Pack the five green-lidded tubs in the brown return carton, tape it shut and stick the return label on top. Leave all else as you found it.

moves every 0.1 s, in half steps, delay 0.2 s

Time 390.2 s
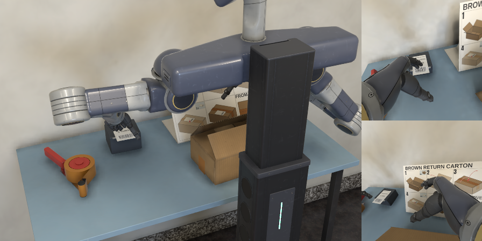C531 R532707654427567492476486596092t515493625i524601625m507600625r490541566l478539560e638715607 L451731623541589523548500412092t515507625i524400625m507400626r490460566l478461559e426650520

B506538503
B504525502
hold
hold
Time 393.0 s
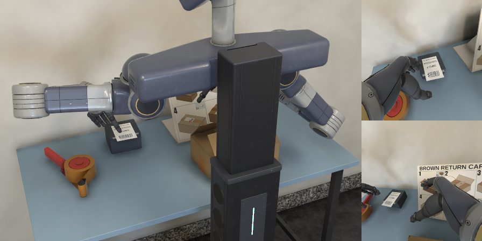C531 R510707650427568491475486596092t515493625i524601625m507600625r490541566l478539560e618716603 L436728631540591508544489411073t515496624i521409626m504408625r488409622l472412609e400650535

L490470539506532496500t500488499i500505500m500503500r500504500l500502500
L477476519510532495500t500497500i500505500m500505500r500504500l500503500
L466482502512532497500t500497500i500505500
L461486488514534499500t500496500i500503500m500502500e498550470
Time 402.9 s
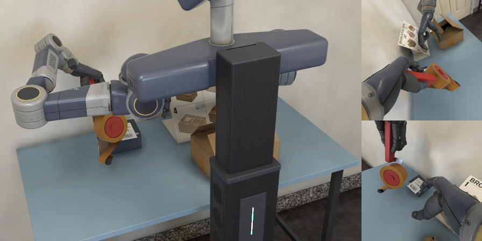C531 R474711624468593480435494576072t515503625i524590626m507590625r490540566l479539560e569697654 L424696618506600493418501443016t514471626i522438625m505440619r490463605l486475580e399657534

hold
L500496496
hold
R504498498
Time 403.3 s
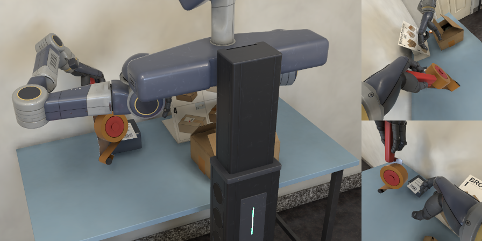C531 R475711624468593480435494576072t515503625i524590626m507590625r490540566l478539559e570697654 L424696618506600493418501443016t514471626i522438625m505440619r490463605l486475580e399657534

hold
hold
hold
L502498498t504468488i499516494m500514492r501509490l498498499
Lt505466486r501509489
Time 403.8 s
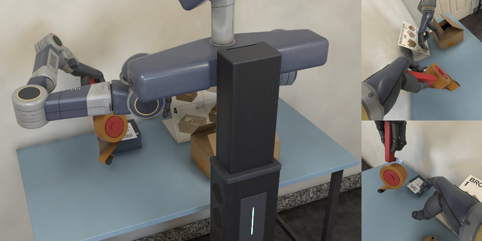C531 R475711624468593480435494576072t515503625i524590626m507590625r490540566l478539559e569697654 L424696618506600493418501443016t514471626i522438625m505440619r490463605l486475580e399657534

Lt504466486m499514491r501506492l499498498
Lr500501500l500499496
Lr500498503l500500496
Lr500497504l500500496
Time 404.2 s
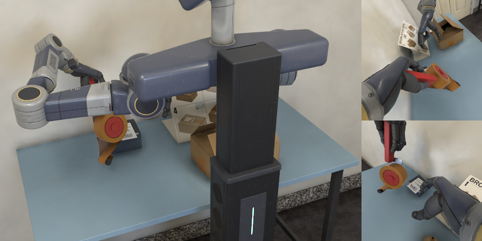C531 R475711624468593480435494576072t515503625i524590626m507590625r490540566l478539559e569697654 L424696618506600493418501443016t515471626i523439625m505441619r491469597l485473578e399657534

Li498516493l500500496
hold
hold
hold
hold
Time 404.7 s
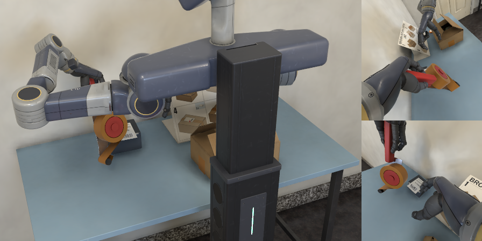C531 R475711624468593480435494576072t515503625i524590626m507590625r490540566l478539559e569697654 L424696618506600493418501443016t514471626i522439625m504441619r491468600l484473572e399657534

L506494500
hold
hold
hold
B499496501
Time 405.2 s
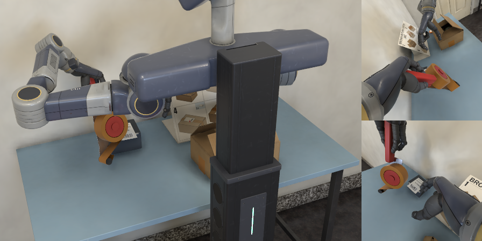C531 R475711624468593480435494576072t515503625i524590626m507590625r490540566l478539559e569697654 L424696618506600493418501443016t514471626i522439625m504441619r491468600l484473572e399657534

B498486504
B495471508
B493457512
B492448515
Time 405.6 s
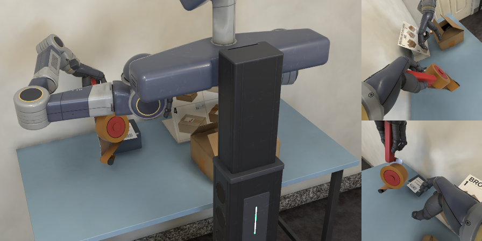C531 R477711624469593480434494575072t515503625i524590626m507590625r490540566l478539559e572697654 L426696618507600493418502442016t514471626i522439625m504441619r491468600l484473572e402657534

B491445516
B491447515
B493454513
B495464510
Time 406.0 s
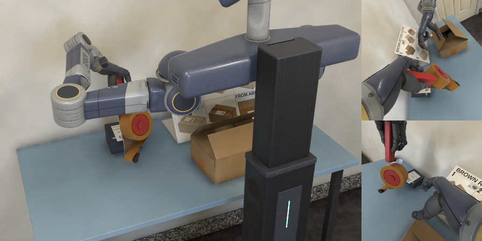C531 R501710628469592478430494572072t515503625i524590626m507590625r490540566l478539559e593697663 L451695619506600493421501438016t514471626i522439625m504441619r491468600l484473572e430657533

B496478506
B497492503
B490497503
L494498492 B476493505
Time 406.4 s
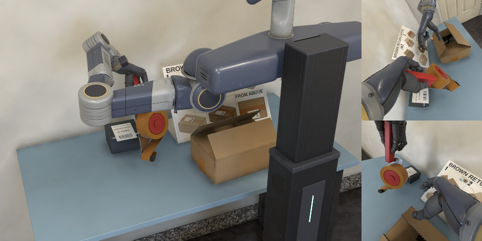C531 R510710630469592477429494570072t515503625i524590626m507590625r490540566l478539559e601697666 L460696620506600493423501436016t514471626i522439625m504441619r491468600l484473572e441657533

L505494490502500500500 B462488508
B452485510
B448483511
B450483510
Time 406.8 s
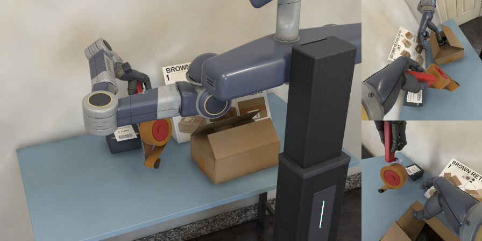C531 R515711619471593476427495569072t515503625i524590626m507590625r490540566l478539559e606697660 L466696608507600494424502435016t514471626i522439625m504441619r491468600l484473572e448657523

B458486509
L492502508 B469490507
B483495504
hold
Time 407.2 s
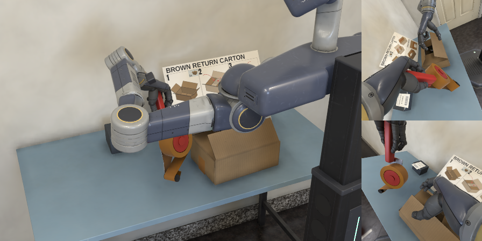C531 R531710601471593476426494566072t515503625i524590626m507590625r490540566l478539559e619697645 L481695589507600495426501433016t514471626i522439625m504441619r491468600l484473572e465657504

hold
hold
hold
hold
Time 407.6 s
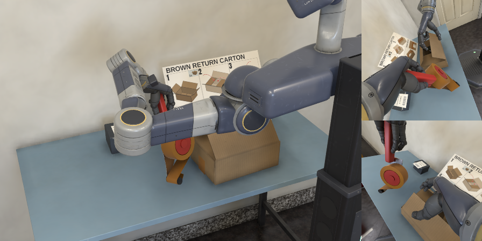C531 R531711600471593475425494566072t515503625i524590626m507590625r490540566l478539559e622697642 L482696587507600494426502432016t514471626i522439625m504441619r491468600l484473572e469657500

hold
hold
hold
hold
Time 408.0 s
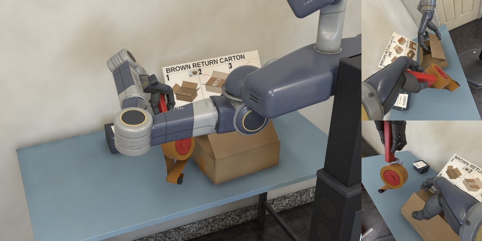C531 R532710600471593476425494566072t515503625i524590626m507590625r490540566l478539559e621697642 L482696587507600495426502432016t514471626i522439625m504441619r491468600l484473572e469657500

hold
R479502525502510498500 L500468532514506503500
R455508552504520496500 L498440568528512507500
R455524552502520498500e478494499 L501436586532514506500e483494557
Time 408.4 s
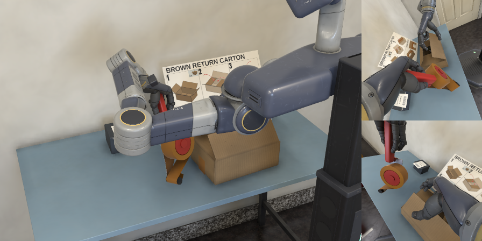C531 R531711601471593476426494567072t515503625i524590626m507590625r490540566l478539559e621697642 L482695588507600496426502433016t514471626i522439625m504441619r491468600l485473572e469657500

R468538540502516500500 L509444588532516504500e487494557
R485550521500512502500 L523452587530516502500
R500560502498510504500 L539460584528516503500
R506560498496512508500e529538474 L553472583524516503500e494510568
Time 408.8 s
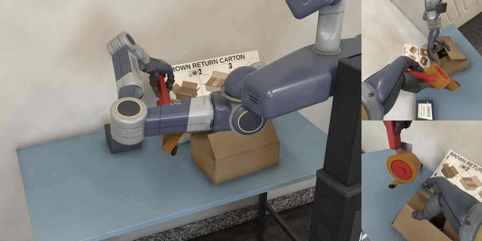C531 R521717611470594482436495576072t515503625i524590626m507590625r490540566l478539559e617697641 L482683608503598519418513444016t514471626i522439625m504441619r491468600l485473572e466656511

R506556498497514510500e519518483 L562484581520514501500e498506570
R506548500495516510500e526538471 L570496576516512501500e502506568
R506540500495520512500t499504500i500499500m499497500r500500499e526552461 L576504572512510501500e506504570
R506528498495524514500t499507500i500497500m499495500r500500498l501500498 L582506568508508502500e508502568
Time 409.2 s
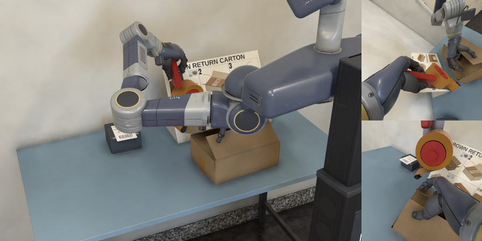C531 R522731612462591482445493583073t516503625i524590626m507592625r490540566l478539559e623706635 L496678629505593535412520458016t514471626i522439625m504441619r491467601l485473572e464658530

R508516496495528516500t499509500r500500497 L585508564506506502500e512498569
R508512496495530518500t500510500i500496500m499494500r500500497l501500497 L587510561504504502500e518492575
R506512496495528518500t500509500r500500497 L589512559502504502500e522494573
R506512498493528518500t500504500i500499500m499496500r500500497l501500497 L591512555502506502500e528494577
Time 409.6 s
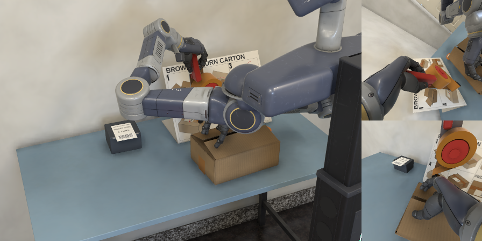C531 R522733611449585486461491592067t515507624i523588626m507591625r490540564l479539558e626713629 L511680643505592539409520463016t514471626i522439625m504441619r491467601l485473572e466657542

R506512498495528518500t499500500i500501500m499498500r500500497 L593510551500506500500e534492578
R504520498497518514500t499497500i500502500m499499500r500501498l500501498 L595506547498506498500e540492578
R502526498497508510500t499496500i500503500m499500500l500501500 L599504545498506498500e544492572
Rr500501501 L600504539498506498500e548494568
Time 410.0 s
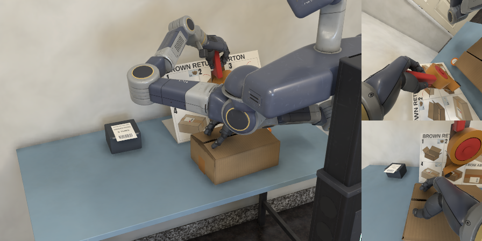C531 R522735611435575495481490598062t516511624i524587626m508588625r490540560l479539554e629721620 L534684657506593537407519468016t514471626i522439625m504441619r491467601l485473572e474655564

R502512498t499495500l500500502 L600502531498506496500e549498563
Rm498501501r500500502 L601504517496506496500e549494555
Ri500501500m498502501r500500502l500500502 L602508503494504500500
Rt497495500r500500502 L601512481490502505500
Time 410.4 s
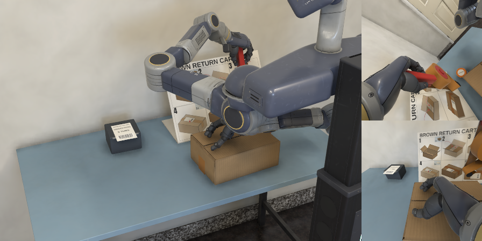C531 R522737611433574495482491598063t518510625i524589626m508588625r490541561l479540555e630722619 L554685664509594534406519471016t514471626i522439625m504441619r491467601l485473572e483653575

Rl500500502 L596518463488502509500
Rr500500501 L587524447489500513500e539464524
L579530438489496515500e539454518
Rt497495500r500500501 L570534428489496517500e543456518
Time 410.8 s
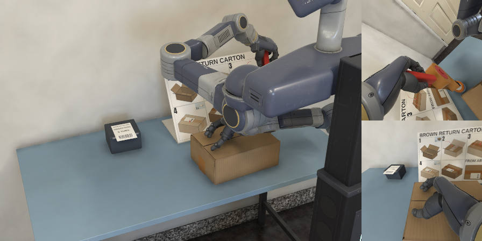C531 R522737611432574495482491598064t518510625i524589626m508588625r490541563l478540557e630721619 L576690659504597526405512472016t514471626i522439625m504441619r491467601l485473572e494650585

L562532429489496519500e545464518
L536518456493498510500e531476510
L511504483e510492503
R500508500 Le500500500
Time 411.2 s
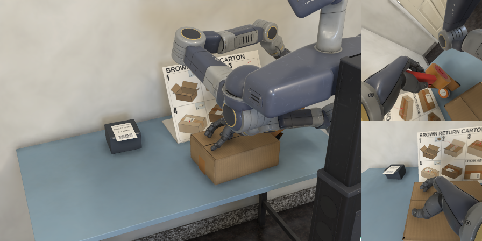C531 R522737611432574495482491598065t518509625i524589626m508588625r490541564l478540558e630722619 L590697644490598517405496469016t514471626i522439625m504441619r491467601l485473572e503640589

Rl501499501
L496496498
L490494495502498500500
L481496491504496500500
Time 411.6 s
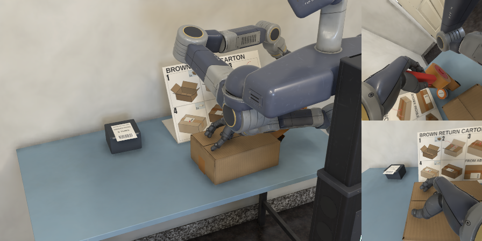C531 R522737611432574494482491598065t519508625i524589626m508588625r490541564l479539559e630722619 L590698644490598516405496469016t514471626i522439625m504440619r491467601l485473572e504638589

L477498491504496498500
L477498491504496496500
L479496489
L479494489502500498500
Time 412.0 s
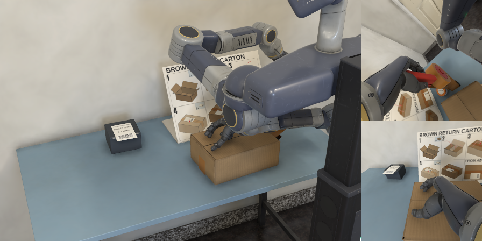C531 R522737611432574495482491598065t519508625i524589626m508588625r490541564l479539559e630722619 L586698643491598519406498466016t514471626i522439625m504440619r491467601l485473572e500638586

L481494489500500500500
L481498489498500504500
L483498489496500508500
L483498489495500512500
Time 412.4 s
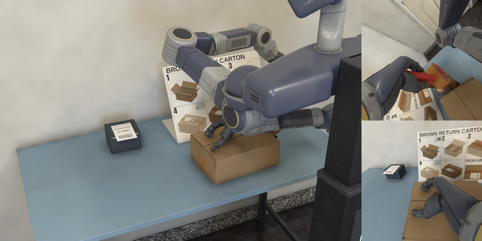C531 R522737611432574495482491598065t519508625i524589626m508588625r490541564l479539559e630722619 L582697641491598519406498466016t514470626i522439625m504440619r491467601l485473572e497638584

L487498491
L492498494496500506500l499499496
Lt501469487
Ll499499496
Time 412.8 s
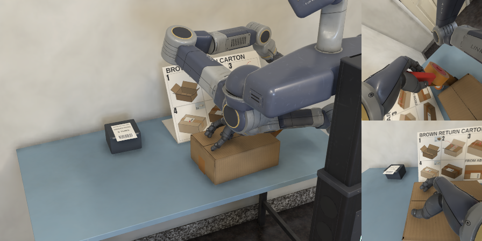C531 R523737611432573495482491598066t519508625i524589626m508588625r490541564l479539559e630722619 L580697640487598518406494466016t517468625i522436625m504439619r491467601l484473572e496636583

L496498494t500469487l499498497
R500508498500500498500 L496486494l499498497
R500508498500498498500 L496470496l499498497e510480499
L496462498
L496462496e506492502
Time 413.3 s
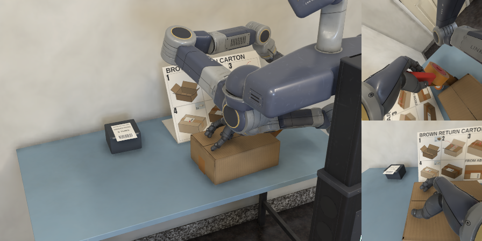C531 R523737611432573494482491598066t519508625i524589626m508588625r490541564l479539559e630722619 L580696640488598518406494466016t517468625i522436625m504439619r491467601l483470565e496636583

L492464494500500502500e496508500
L488464493502500498500
L483466491504500494500
L481472489503500490500
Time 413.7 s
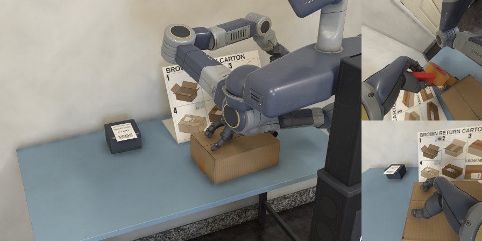C531 R523737611432573494481491598066t519508625i524589626m508588625r490541564l479539559e631722620 L579687640490598519406497466016t517469625i522436625m504439619r491467601l482469564e494636581

L475484487503500490500
L471492484504500492500l499498496
L469498482504500492500
L467500482504500492500l499498496e464518466
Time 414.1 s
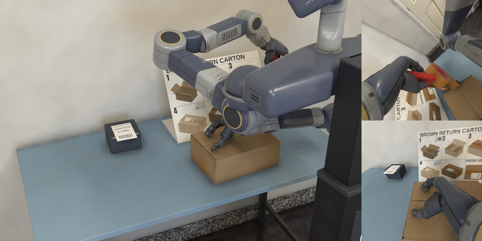C531 R523737611432573494482491598066t519508625i524589626m508588625r490541564l479539559e631721620 L576683638496598522406504466016t515470625i522438625m504440618r491466602l482469564e488638577

L465500482504500494500m501514492l499498497e470510466
L467500482502500494500l499497497e472514467
L469500482502500496500l499497497e472522469
R502504496 L471500484502500496500e476520471
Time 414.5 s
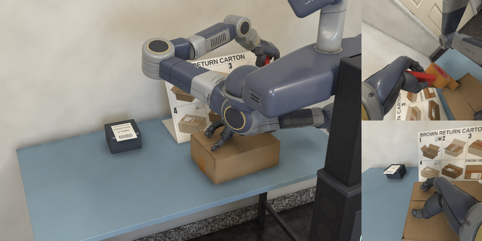C531 R522737611432573494481491598066t519508625i524589626m507588625r490541564l479539559e631721620 L569683634502597525406510466016t515470625i522438625m504440618r491466602l481466558e481641569

R505492490 L481500491
R513480481502498500500
R530482464502494504500t498497500i500501500r500499501l500500501
R545492444502492506500
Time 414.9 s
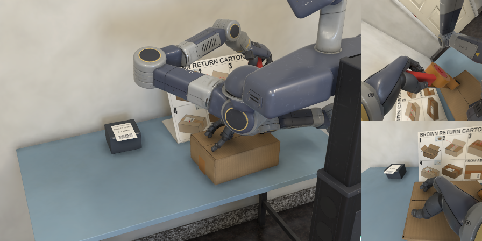C531 R523736610433574494481491598069t516506625i524589626m507590626r490541564l479539559e631722619 L563683631505596526407514466016t515470625i522438625m504440618r491466602l480463555e476645563

R553498433504492506500r500500501e530498498
R553502433504492504500e521490511
R545508442502494504500e515488513
R536512454502494504500 L500500498
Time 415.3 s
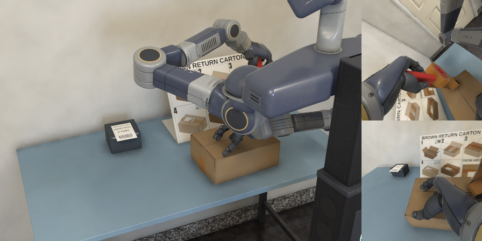C531 R531734599431572492477488597072t515503625i524590626m506590626r490540565l479539560e636722618 L563683632504596526407513466016t515470625i522438625m504440618r491466602l480463555e476644563

R523520473
R509526489
R502520498
R500512498
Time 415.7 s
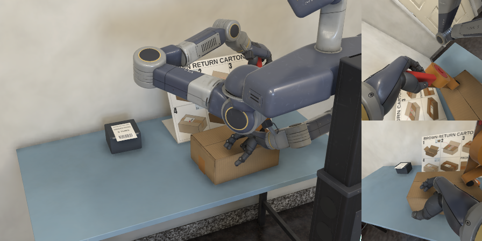C531 R539737590429570490473486595072t515503625i524590626m506590626r490540566l479539560e639720621 L563683632504596526407513466016t515470625i522438625m504440618r491466602l480463555e476644563

hold
Rm497500501
L494500496
Rm496500501 L471500486502502498500
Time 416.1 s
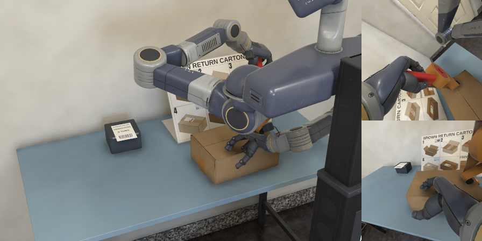C531 R540738589428569491473485595072t515503625i524590626m509590625r490540566l479539560e639720621 L563683631504596526407513466016t515470625i522438625m504440618r491466602l480463555e476644563

L448500473504504496500
Rm495500501 L436500467504504496500
L436500469502502496500e471532437
Rm495499501 L438500471502500496500e475530435
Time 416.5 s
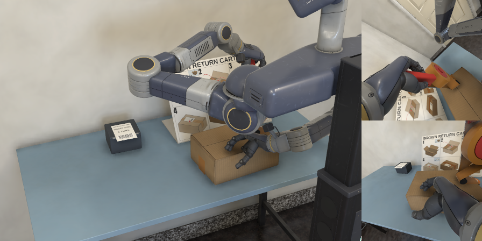C531 R540738589428569491473485595072t515503625i524590626m508591625r490540566l479539560e639720621 L555683628507596528406516468016t515470625i522438625m504440618r491466602l480463555e472649557

L440500471502500496500e479536437
L440500471502500496500e485536441
L438504471502500496500e489534441
L438504471502500496500e493534442
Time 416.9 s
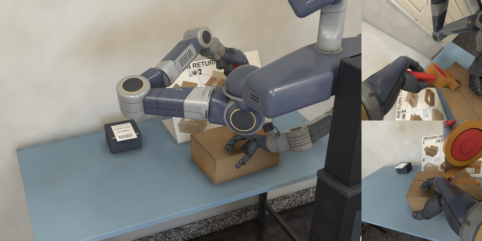C531 R539738589428569491473484595072t515503625i524590626m507591625r490540566l479539560e639720621 L540683620510595530407520469016t515470625i522438625m504440618r491466602l480463555e465658540

L438502471502500496500e497532446
L438502471500500496500e499528448
Rm496499502 L440504471500500496500e501526448
L440504471502502496500e503522452
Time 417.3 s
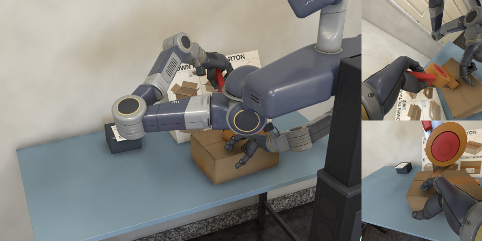C531 R539738589428569491473484595072t515503625i524590626m507591625r490540566l479539560e639720621 L526684614514594531408524469016t515470625i522438625m504440618r491467601l480463555e464666527

L438504471502502496500
Rm495499501 L438504471502500496500
L438504473
L440504473502500496500e508514468
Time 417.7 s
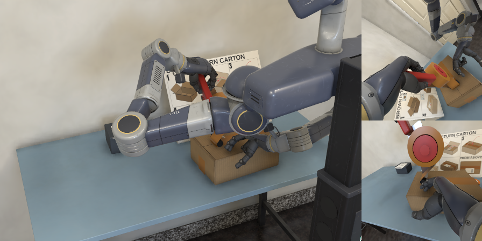C531 R539738589428569492473484595072t515503625i524590626m507590626r490540566l479539560e639720621 L514684608518593533409528470016t515470625i522438625m504440618r491467601l480463555e465671518

L444506473502500492500e510518465
L449508475505500488500e513528473
L453510476507500484500e515536477
L453512478509500481500e515536481
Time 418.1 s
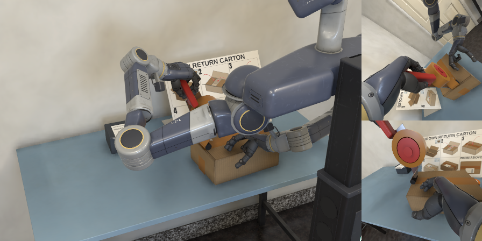C531 R539738589428569492473484595072t515503625i524590626m506590626r490540566l479539560e639720621 L501685602524590535411535471016t515470625i522438625m504440618r491467601l480463555e468676511

L455512480509500479500
Rm496500501 L457514478509500477500
L455516476511500477500
L455526478511500477500e518534495
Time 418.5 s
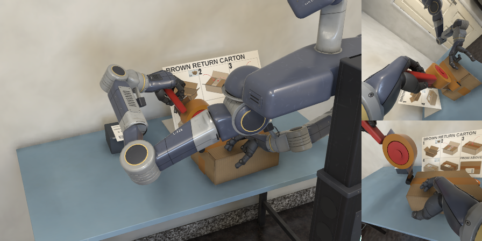C531 R539738589428569492473484595072t515503625i524590626m506590625r490540566l479539560e639720621 L491688597537583541417550474016t514470625i522439625m504440618r491466602l480463555e471684506

L457536480511500475500e516534501
L459542480511500475500e516534505
L465544482511500475500e515532511
L477544489509500477500e515530513
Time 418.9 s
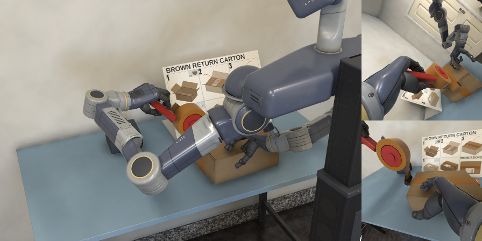C531 R539738589428569492473484595072t515503625i524590626m506590625r490540566l479539560e639720621 L481695593551572548428566479016t514471625i522439625m504440618r491466602l480463555e475693506

Rm497500501 L490540495507498476500e515530513
L500536500503496472500e517532511
L508532504498496470500
L516532507497498476500l500499499
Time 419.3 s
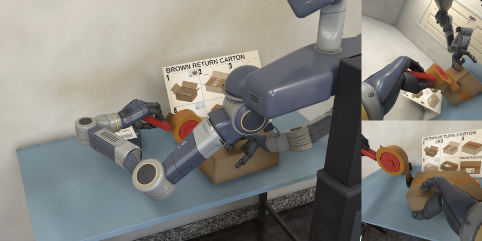C531 R539738589428569492473484595072t515503625i524590626m506590625r490540566l479539560e639720621 L476705591562558553441579482016t514472626i522440624m504441618r491466602l480463555e479700508

L521530509497498484500i499510496l499498498
L518518507l499497497
L514504505t506461486r500501499
Rm497499501 L510496503502502492500i499508496r501502498l501500499
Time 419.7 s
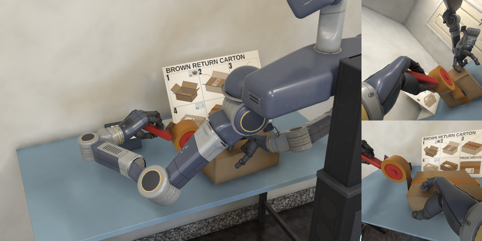C531 R539738589428569492474484595072t515503625i524590626m506591625r490540566l479539560e639720621 L478712591566553553451584477017t512477626i521446622m504444617r491466602l478462554e482705509

Lr501503497l502502501
hold
L510496503504500492500
L516496505496492492500
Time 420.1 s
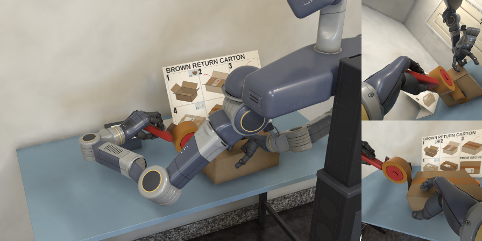C531 R539738589428569492474484595072t515503625i524590626m506591625r490540566l479539560e639720621 L478712592566554552450583476017t512477626i521446622m504444617r491466602l479461553e482705509

L525494511488484495500
L533486514490490503500i500510495m500510493l500501502e515504473
L537478514494498508500i500511494m500511492
L537474516495500510500i499512494l499501503
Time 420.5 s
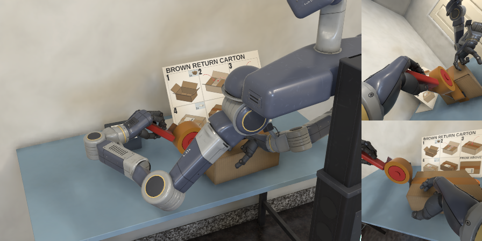C531 R539738589428569492474484595072t515503625i524590626m506591625r490540566l479539560e639720621 L481712593561559553451580467017t512478626i521447622m504444617r491466602l479462554e485707505

L531476512495500510500m504512492
L508480502496500506500i499512494l500500499
R500506500 L486482493498500504500l501499498
R500480500492496500500m497498502 L469470486e484476497
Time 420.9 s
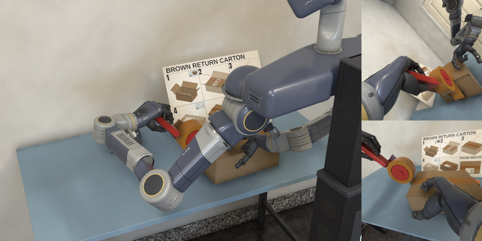C531 R539738589428569492474484595072t515503625i524590626m506591625r490540566l479539560e639720621 L486708595553570549441571462017t512478626i520447622m501445616r491467602l478463557e484704502

R502452500490494505500 L459454480e480468497
R504436502489492511500m501499500 L463440480502498496500e478466499
R504440500485490515500m502501499 L473428483
R504464502491492511500m502501499 L487414489502500498500
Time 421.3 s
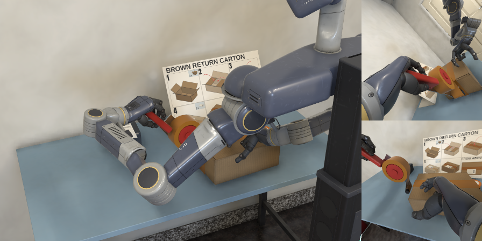C531 R539731589427567486471488595071t515503625i524590626m503589627r490540566l479539560e639719622 L478701592551571549440570461016t513477626i523447622m502445616r491467601l479462555e480698501

R504488500 L498408496e478458503
L504440500i497513493e484470503
R502500498500500502500 L504478500
R502500500 L502496498
